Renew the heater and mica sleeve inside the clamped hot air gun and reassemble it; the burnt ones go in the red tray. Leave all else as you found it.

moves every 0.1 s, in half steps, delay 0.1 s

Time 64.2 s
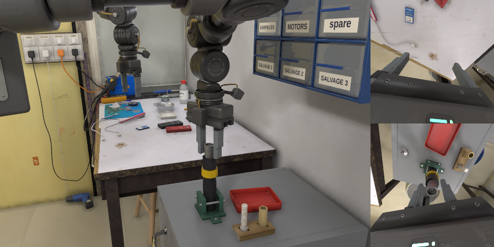C517 R514574431500600500569500427035e526482376 L448557545500600500555500417110e391466551

R498500499501500498492
hold
R501500498500500500492
hold
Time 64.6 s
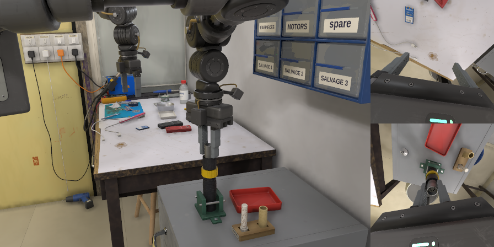C517 R514574431501600500569500428023e526482376 L448557545500600500555500417110e391466551

hold
hold
R500500500500500500492
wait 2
R498496499
R498490499e499478502
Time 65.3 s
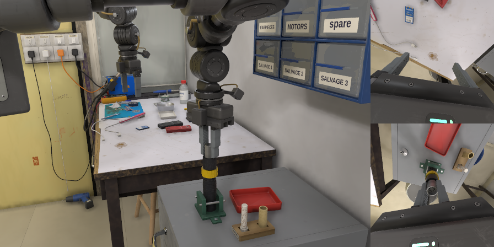C517 R514574431500600500569500427022e526482376 L448557545500600500555500417110e391466551

R500478500e495464507
R500468500e497462501
R500462500e496466499
R500454500e498466495
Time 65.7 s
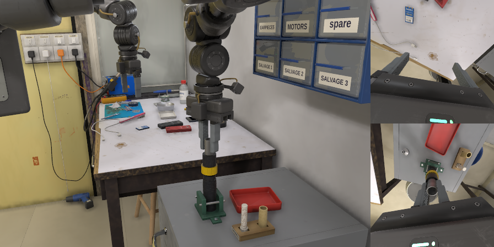C517 R514567431500600500569500428022e525475376 L448557545500600500555500417110e391466551

R500454500e498470495
R500450500e495460496
R500454500e490446498
R498452499
